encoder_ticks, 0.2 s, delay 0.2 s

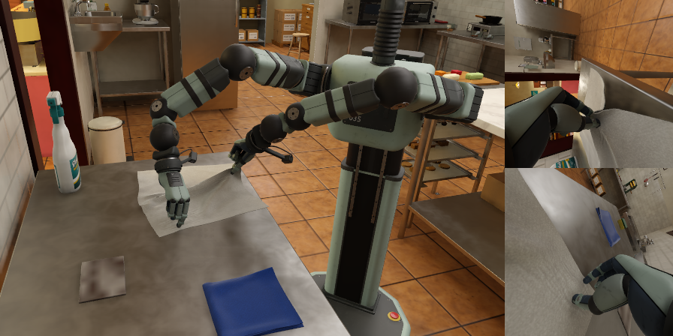R joints 113 15 -35 67 -64 -12 -51, 588 -335 916, 15 -9 -98, 52 86 0, 13, tips 12 22 105, 13 57 105, 6 37 60, -9 33 54. L joints 110 -22 62 76 7 -22 -119, 357 -305 958, 33 -40 -86, 77 64 0, 0, tips 11 -37 105, 13 -48 107, 5 -38 52, -8 -36 47. Torso joints 735. Camera 1257 193 1475, -80 -39 -44, -45 89 3
3335,2215,1652,2814,1320,1916,1469,13,12,22,105,13,57,105,6,37,60,-9,33,54,3301,1802,2749,2908,2130,1800,699,0,11,-37,105,13,-48,107,5,-38,52,-8,-36,47,735

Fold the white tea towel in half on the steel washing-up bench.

3367,2223,1637,2825,1303,1895,1473,17,13,19,104,13,60,105,6,36,62,-9,34,55,3301,1802,2749,2908,2130,1801,699,0,14,-52,100,16,-31,101,5,-38,52,-8,-36,47,735
